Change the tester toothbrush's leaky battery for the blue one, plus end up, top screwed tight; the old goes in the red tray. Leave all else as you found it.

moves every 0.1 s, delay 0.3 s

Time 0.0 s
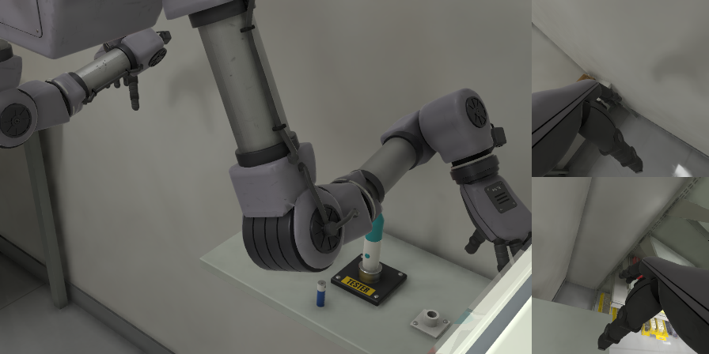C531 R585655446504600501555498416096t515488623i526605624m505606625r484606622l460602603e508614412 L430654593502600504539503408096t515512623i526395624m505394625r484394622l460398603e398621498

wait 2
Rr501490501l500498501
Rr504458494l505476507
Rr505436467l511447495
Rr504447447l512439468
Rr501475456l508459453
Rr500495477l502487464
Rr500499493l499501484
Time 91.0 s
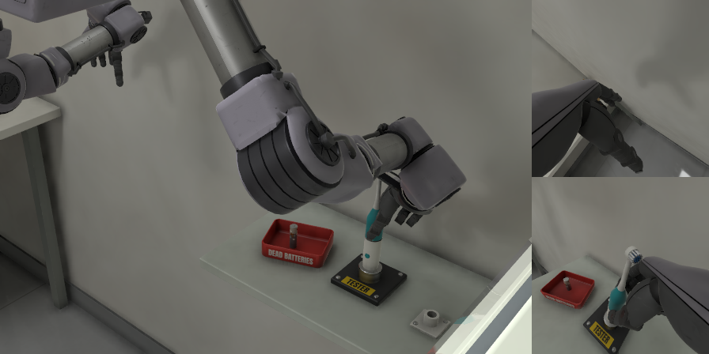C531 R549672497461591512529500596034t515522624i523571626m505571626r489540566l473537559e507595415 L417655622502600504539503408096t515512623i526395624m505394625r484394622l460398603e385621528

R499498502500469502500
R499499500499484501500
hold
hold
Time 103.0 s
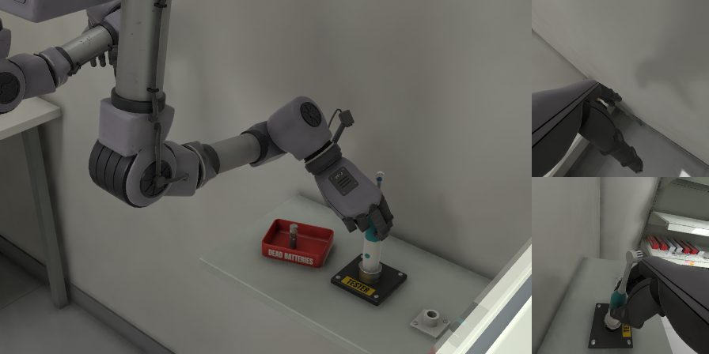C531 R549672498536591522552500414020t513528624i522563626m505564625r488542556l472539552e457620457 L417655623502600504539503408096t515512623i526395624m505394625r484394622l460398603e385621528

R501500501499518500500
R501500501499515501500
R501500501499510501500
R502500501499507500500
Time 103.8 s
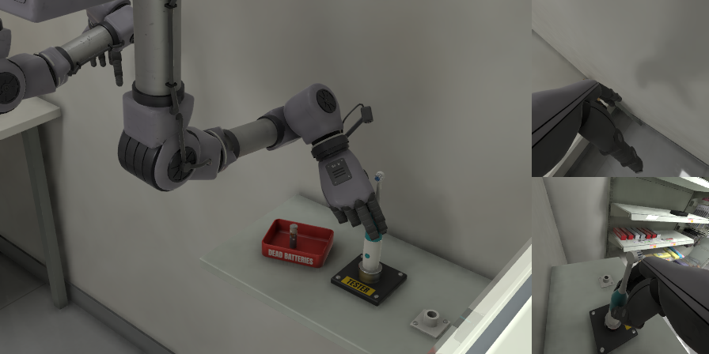C531 R549672498542591505512500401020t512529624i522563626m505565625r488543556l472540551e464621470 L417655623502600504539503408096t515512623i526395624m505394625r484394622l460398603e385621528

R500500500500500500500
hold
Rt514540480i498476490m500478489
hold
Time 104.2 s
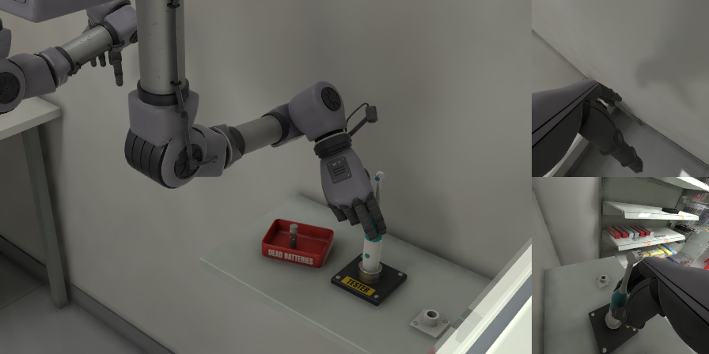C531 R549672498542591502503500400020t511529623i522564626m505566626r488543556l472540551e466621472 L417654623502600504539503408096t515512623i526395624m505394625r484394622l460398603e385621528

hold
R501500500500500500500t512534486i498480492m500482492
Rt505514497i499492498m500493498
Rt500499500i500501500m500500501
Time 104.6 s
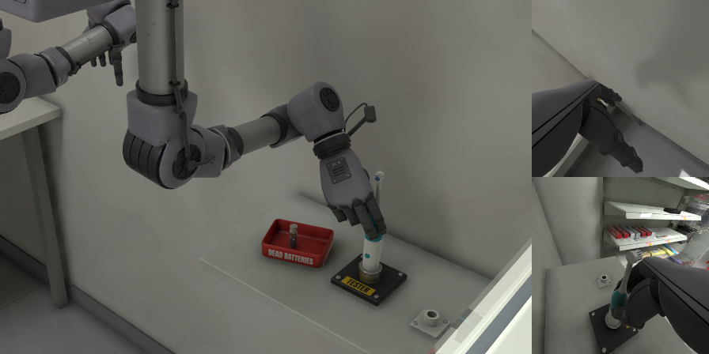C531 R549672498543590503506501400020t511529623i522564626m505566625r488543556l472540551e465621471 L417654623502600504539503408096t515512623i526395624m505394625r484394622l460398603e385621528

Rm500501500
Ri500501500
R499498500500500500500t501500500i500501500m500501499
R495488498500494500500t501498500i500502500m500502500
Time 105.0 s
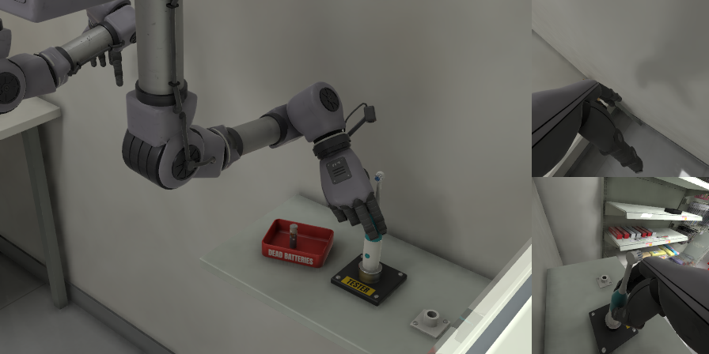C531 R549672498543590503506501400024t511527624i522565626m505567626r488543556l472540551e465621471 L417655623502600504539503408096t515512623i526395624m505394625r484394622l460398603e385621528

R489476496500486500500t502495500i501507499m500506499r500499502l500499502
R482460491499477500500t503491500i501510499m500508500r500499505l501498505
R479448485499470500500t503490501i501511499m500510500r500499505l501498506
R481446480499469500500t502492501i501508500m500508500r500499506l500498505
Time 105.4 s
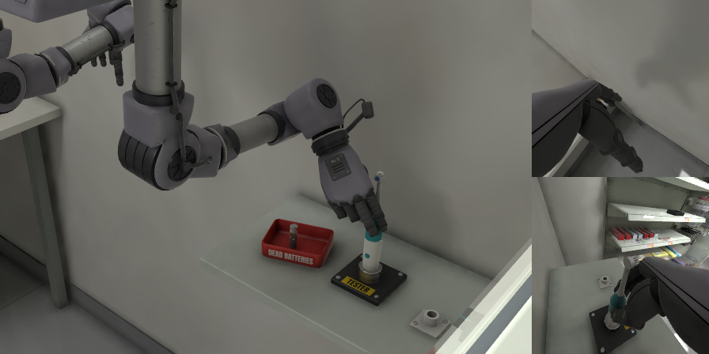C531 R548670498542590505509501400027t511526624i522567626m505568626r488543556l472540551e463621470 L417654623502600504539503408096t515512623i526395624m505394625r484394622l460398603e385621528

R485450479499472500500r500499505l500499504
R491465485500480500500i500501500m500501500r500499504
R496479490500488499500m500499500l500500502
R499491495500494499500
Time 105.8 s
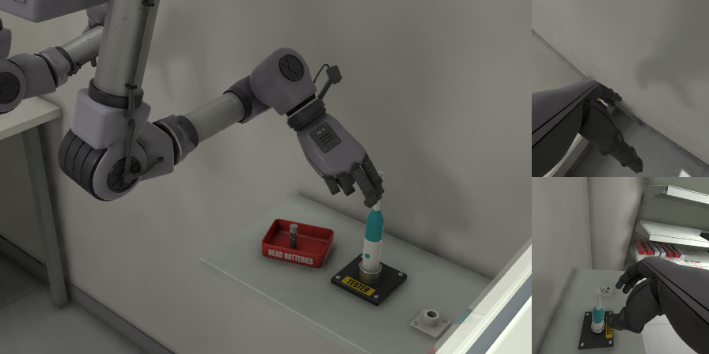C531 R539648492536591521550500414049t514515625i523579625m505580626r489541562l473538557e446618457 L417655623502600504539503408096t515512623i526395624m505394625r484394622l460398603e385621528

Rr500500501
hold
hold
R500500500
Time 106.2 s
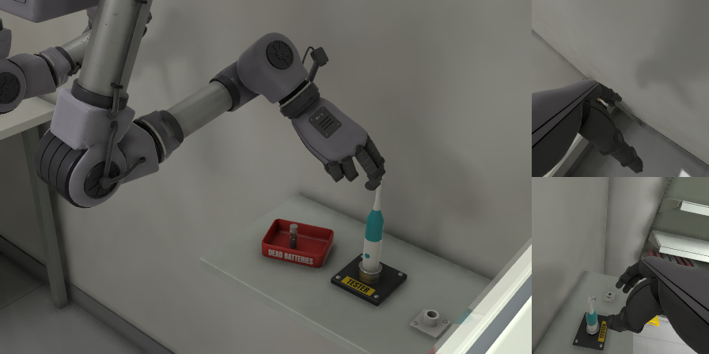C531 R537640488533591527563500423050t514514625i523579625m505580625r489540565l473537559e441614448 L417655623502600504539503408096t515512623i526395624m505394625r484394622l460398603e385621528

hold
hold
hold
hold
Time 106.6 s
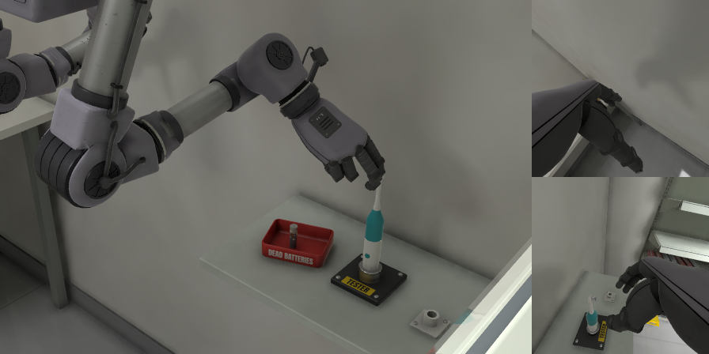C531 R538640488533591526563500423050t514514625i523579625m505580625r489540566l473537559e441614448 L417654623502600504539503408096t515512623i526395624m505394625r484394622l460398603e385621528

hold
hold
hold
hold
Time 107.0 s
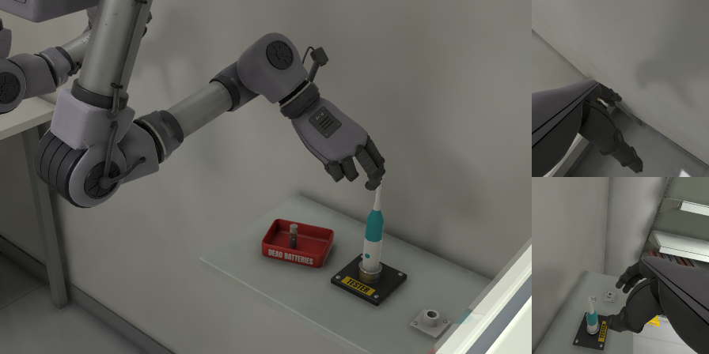C531 R538640488533591526563500423050t514514625i523579625m505580625r489540566l473537559e441614448 L417655623502600504539503408096t515512623i526395624m505394625r484394622l460398603e385621528

done
